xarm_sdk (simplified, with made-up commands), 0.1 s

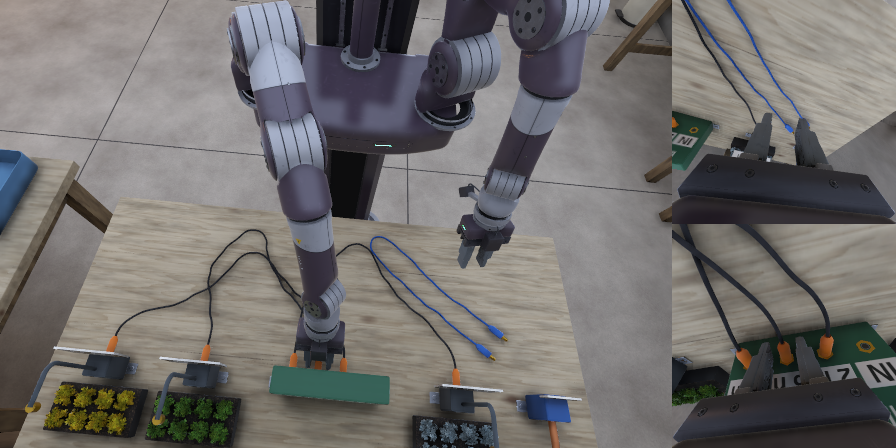R 563 -17 58, 39 1 -92, -2 100 0, 34. L 324 303 157, 33 6 -94, -20 98 -1, 34. Base. Camera 646 -4 891, -45 -1 -89, -10 99 4
right.set_servo_cartesian([562.8, -16.8, 57.9, -179.9, 23.2, -178.9])
right.set_gripper_position(307)
left.set_servo_cartesian([324.2, 302.7, 157.4, -179.5, 19.7, -168.2])
left.set_gripper_position(306)
base.move(0.0, 0.0, 0.0)

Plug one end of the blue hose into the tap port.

right.set_servo_cartesian([558.9, -16.3, 67.9, -180.4, 23.1, -179.1])
left.set_servo_cartesian([330.0, 307.5, 151.4, -179.4, 20.2, -166.1])
base.move(0.1, 0.0, 0.0)
